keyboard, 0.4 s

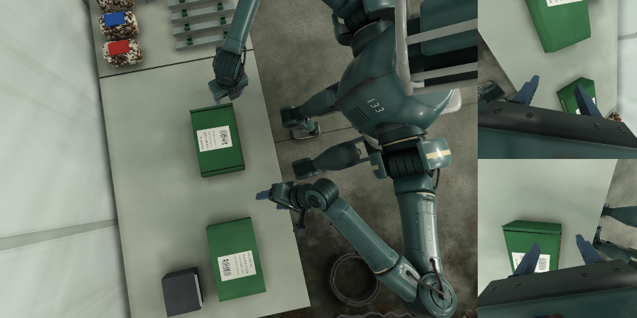R -32 850 333, -2 100 0, 88 2 48, 70. L 96 825 -9, -49 87 -9, -83 -43 36, 70. Base. Camera 1822, 0 99 14, 100 0 0

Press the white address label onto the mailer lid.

R> d15 r17 w88 q13
